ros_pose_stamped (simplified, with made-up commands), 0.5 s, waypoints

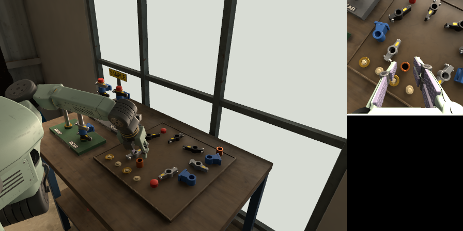R 610 -107 906, 43 8 -90, 17 -99 0, 41. Base. Camera 0 -486 1443, 82 32 -47, 37 -93 2
pose: {position: {x: 0.6101, y: -0.1073, z: 0.9060}, orientation: {x: -0.970, y: -0.083, z: -0.226, w: 0.020}}
gripper: {position: 0.0411}
base: {forward: 0.0000, left: 0.0000, turn_left: 0.000}

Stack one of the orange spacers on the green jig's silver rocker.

pose: {position: {x: 0.6111, y: -0.1071, z: 0.8562}, orientation: {x: -0.970, y: -0.083, z: -0.226, w: 0.019}}
base: {forward: 0.0002, left: 0.0001, turn_left: 0.000}
